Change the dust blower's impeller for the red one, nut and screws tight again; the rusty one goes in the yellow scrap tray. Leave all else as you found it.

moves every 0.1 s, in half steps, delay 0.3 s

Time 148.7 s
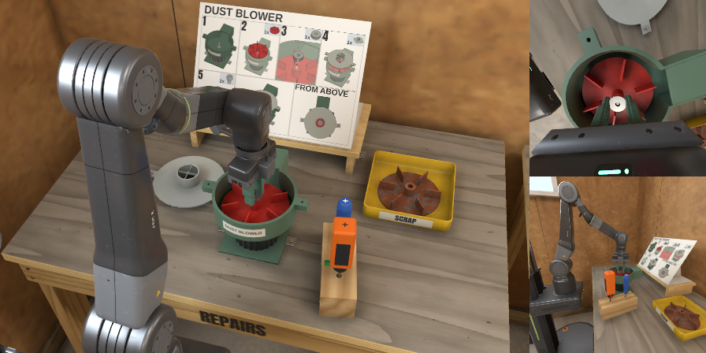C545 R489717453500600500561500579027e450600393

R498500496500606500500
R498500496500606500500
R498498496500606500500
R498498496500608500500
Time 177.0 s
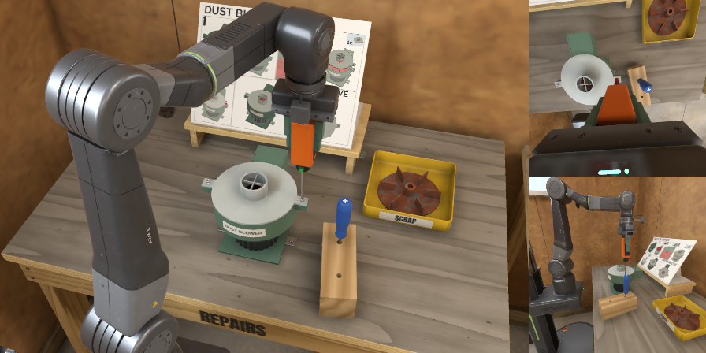C545 R514674446500600500596500472042e450598382

hold
hold
hold
hold
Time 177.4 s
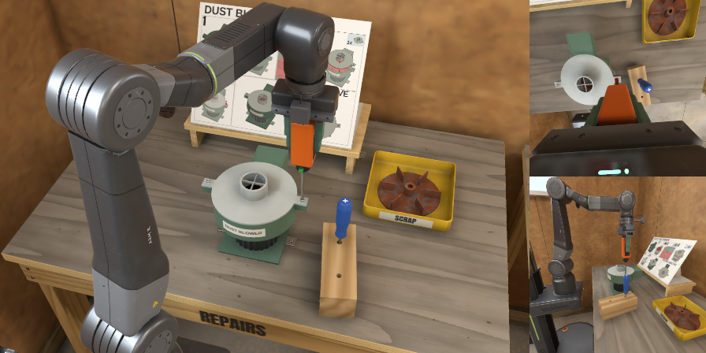C545 R514675446500600500596500472042e450598382

hold
hold
hold
hold
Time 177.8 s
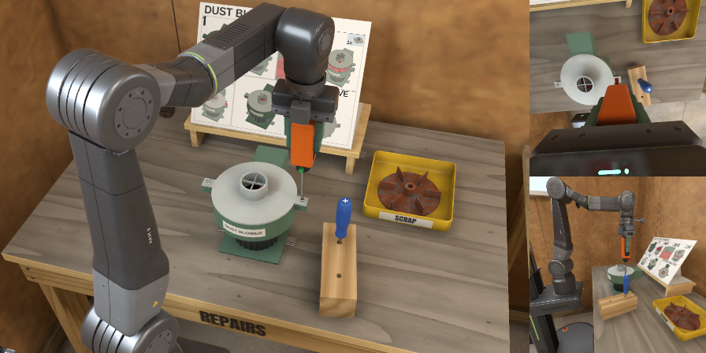C545 R514675446500600500596500472042e450598382

hold
hold
hold
hold
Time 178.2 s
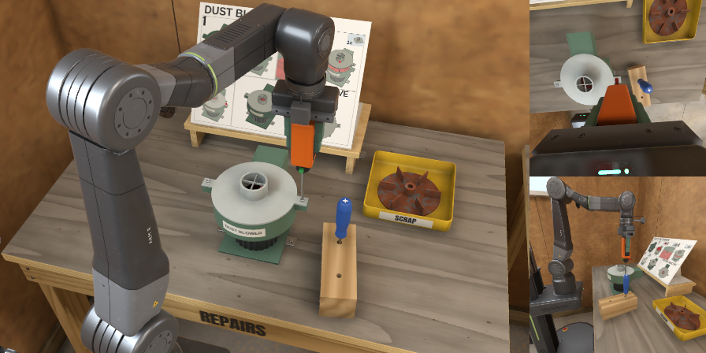C545 R514675446500600499596500473042e450598382

hold
hold
R498510499500500500500
R498506499500496500500
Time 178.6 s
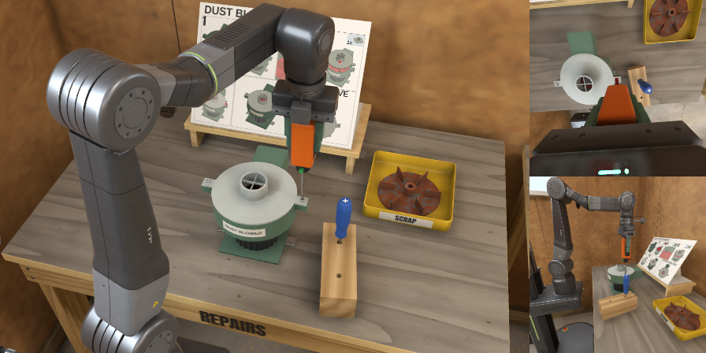C545 R514675446500600499597500474042e451598382

R500502500500494500500
R500496500499492502500
R498480499
R493460499
R475440505
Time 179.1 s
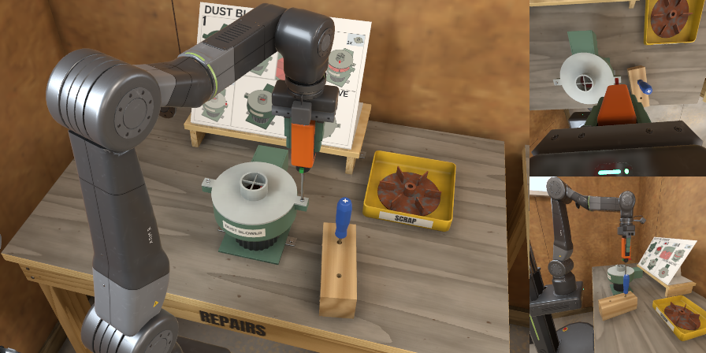C545 R514675446500600499597500477042e450598382

R453434513501502498500
R424450520501504498500
R403474526500504500500
R393490528499504502500
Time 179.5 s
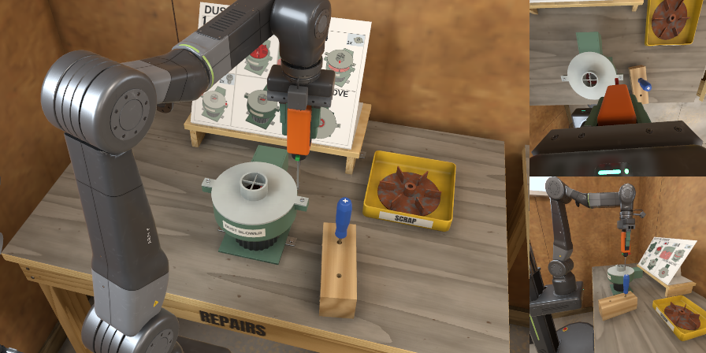C545 R511666447500600499598500478042e449597380

R393496528502504501500
R393500528502504501500
R396504528
R409524525500502503500
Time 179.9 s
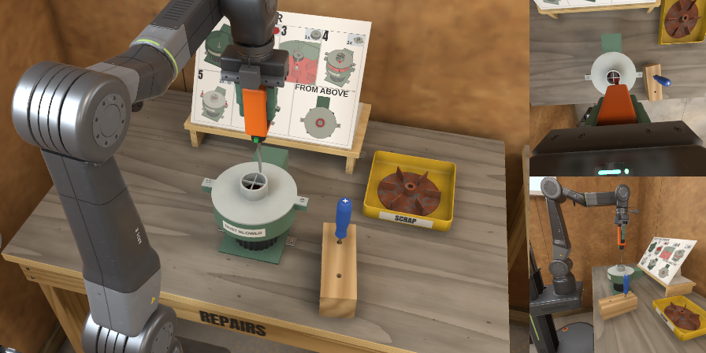C545 R490661453500600499597499475042e443596375

R425544521502504501500
R454548511
R482540503499502502500
R496522499
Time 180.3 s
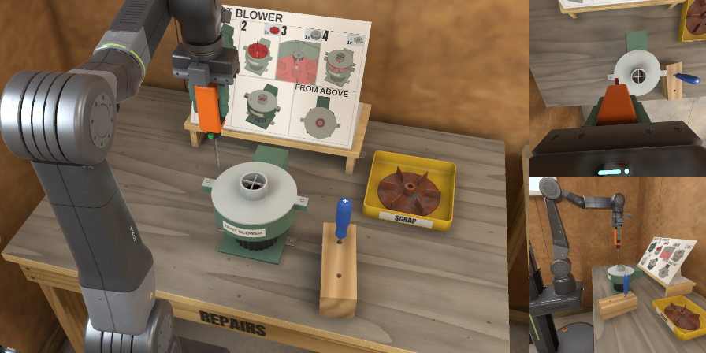C545 R469664459500600499596500473042e441596372

hold
hold
hold
hold
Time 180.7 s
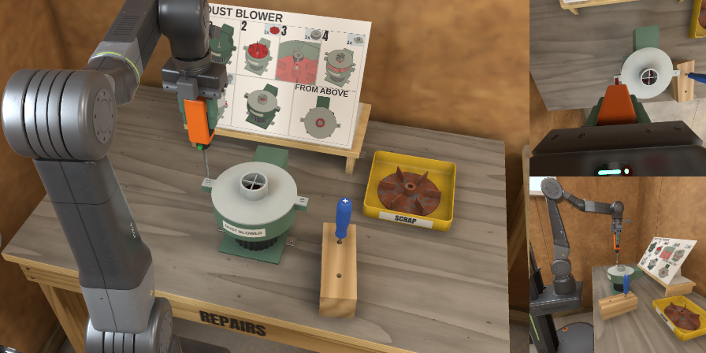C545 R464672460500600499596500472042e440596373

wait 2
R500504500
R502512501
R502514501
R500512500
R500512500501500498500
R500518500
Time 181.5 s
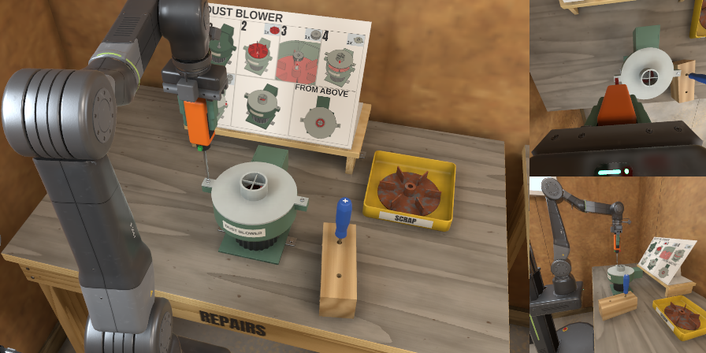C545 R465673460500600499596500472042e440596373

hold
R502520501
hold
hold
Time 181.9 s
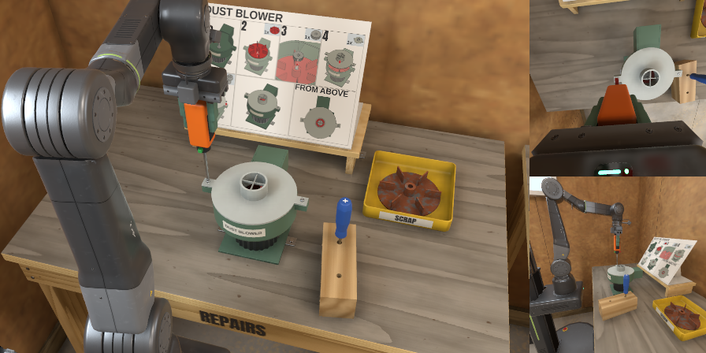C545 R464674460500600499596500472042e440596374

hold
hold
R500520500
hold
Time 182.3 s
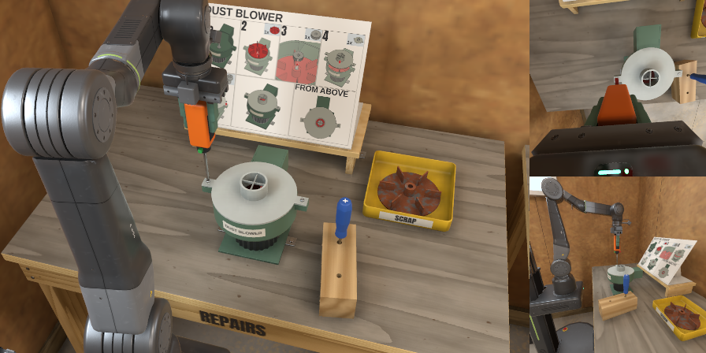C545 R464674460499600499596500472042e440596374

R502520501
hold
R502520501
hold
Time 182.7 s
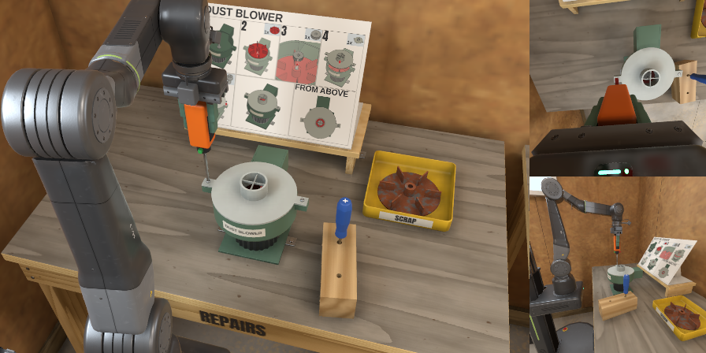C545 R464674460500600500596500472042e440596374

hold
R502520501
hold
R502520501
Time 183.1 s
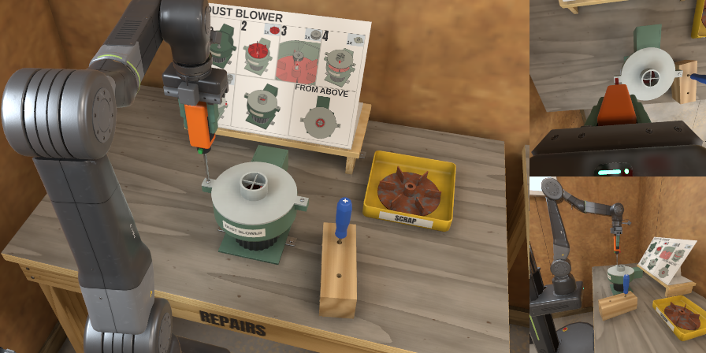C545 R464674460499600499596500472042e440596374

hold
hold
R500520503
hold
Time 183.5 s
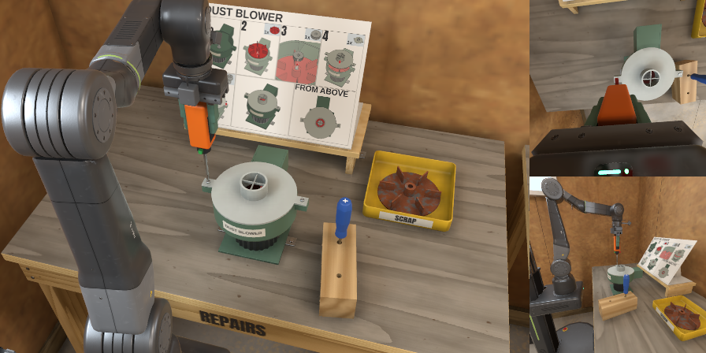C545 R465675460499600499596501472042e440596374

R500520500
hold
hold
hold
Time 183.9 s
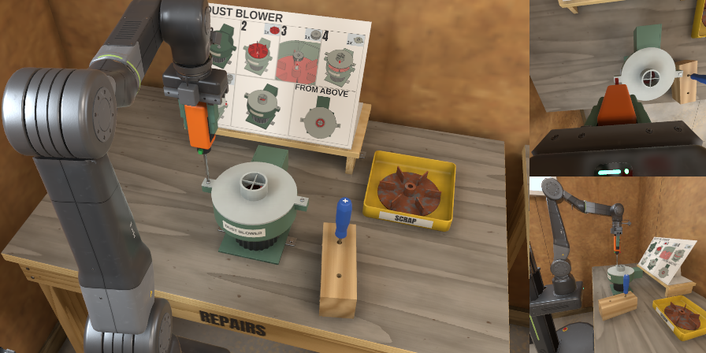C545 R464675460499600499596500472042e440596374

hold
hold
hold
hold
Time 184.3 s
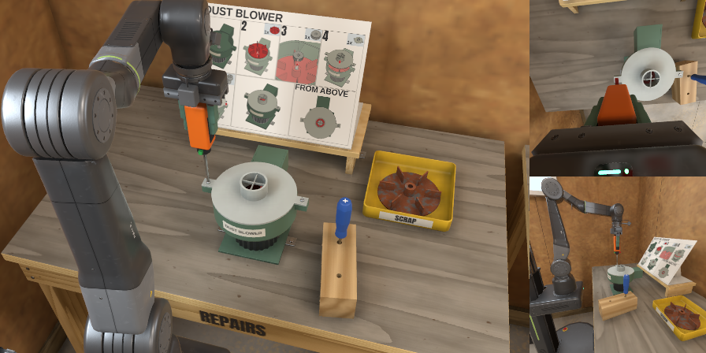C545 R464675460499600500596500473042e440596374

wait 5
R502514501500500500500
R502510501500496500500
R502506501500494500500
R502500501501494498500
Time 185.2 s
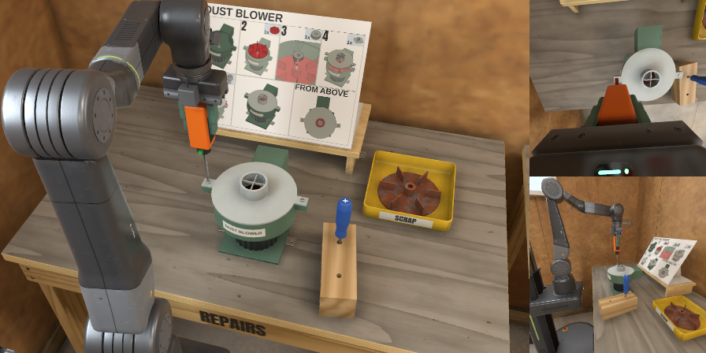C545 R464675460500600499596500474042e440596374

R500486500
R501466498501504498500
R508444494501516498500
R520434485500528500500
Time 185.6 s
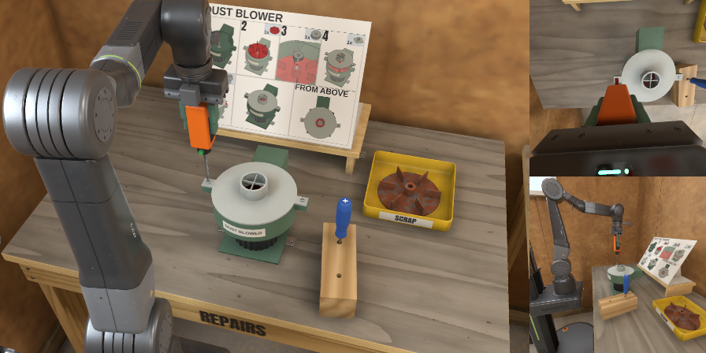C545 R465675460499600499597501477042e440596374

R540444471500534500500
R556462458500536500500
R565486450500536500500
R569508448500536500500
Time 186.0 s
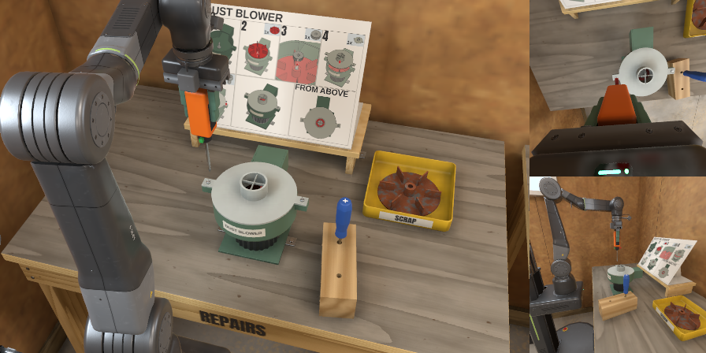C545 R467665459500600500594500466042e440596371

R572518448498536499500
R571522449498536499500
R568524450498536499500
R569526448498538499500
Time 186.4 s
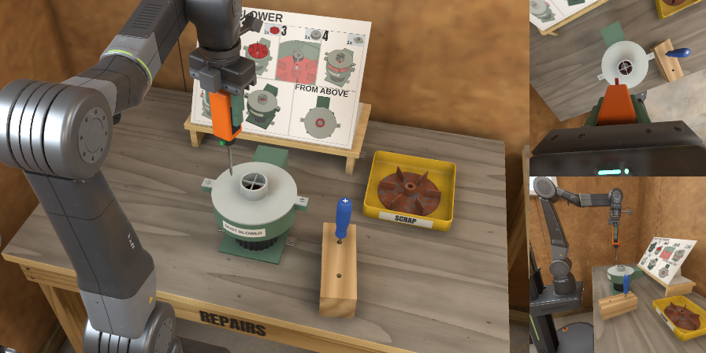C545 R480661449499600500581501442042e440596366

R569524448500538500500
R569524448500536500500
R571524449500536497500
R569524451500536497500
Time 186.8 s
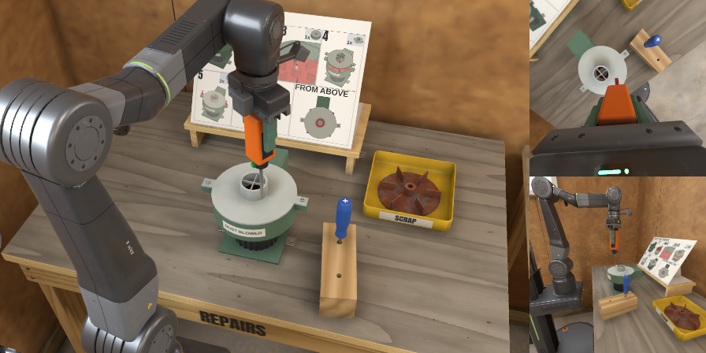C545 R496666437499600500562500421042e439596366

R568524450498536499500
R568526450498536499500
R568530450498536499500
R562538453500536500500
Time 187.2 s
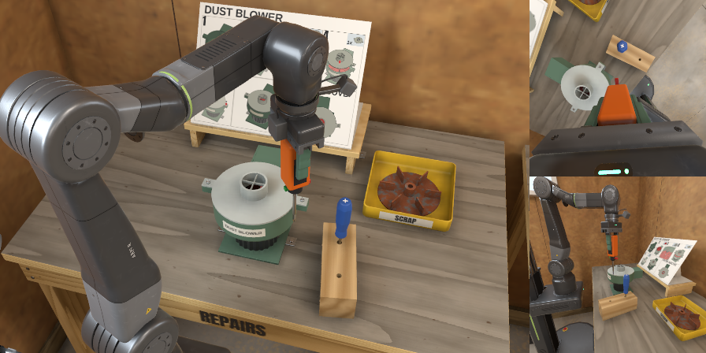C545 R511672426499600500537501407042e441596368

R552550463500536500500
R539560472498534499500
R520552485498526499500
R505536494498516499500
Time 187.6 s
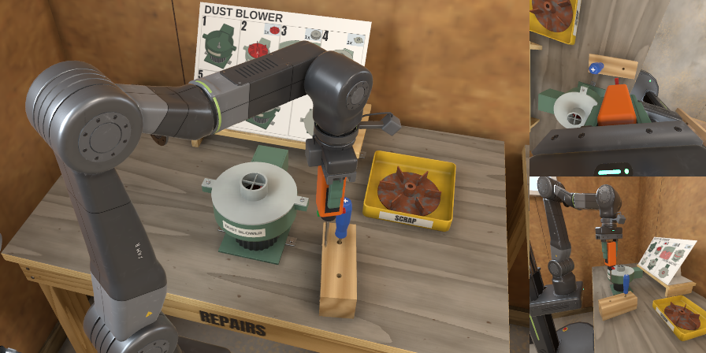C545 R526679415499600500510500401042e448596373

R498518499
R497504500501502498500
hold
hold
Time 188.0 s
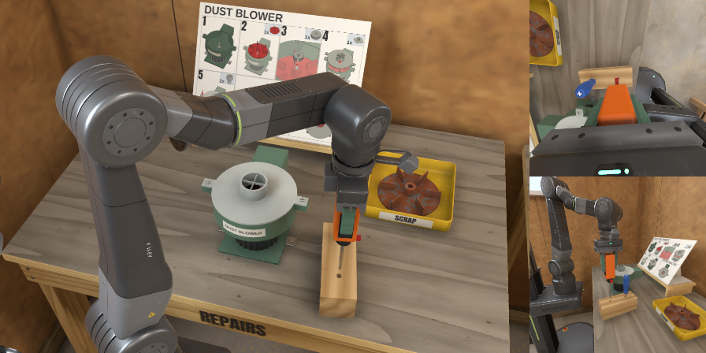C545 R532690411499600500490500400042e453597376

hold
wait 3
R497512500
R496528499
R497538500
